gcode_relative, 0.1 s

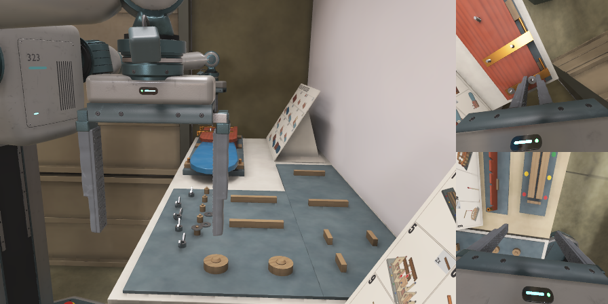R 641 -418 177, 0 0 -100, -96 -28 0, 128. L 266 795 102, 0 0 -100, -100 8 0, 21. Base. Camera 837 -777 360, -29 93 -24, 95 30 2

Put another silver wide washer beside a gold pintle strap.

T2 G91 G1 X0.1 Y2.9 Z-1.2 A0.0 B0.0 C0.0 S0.0
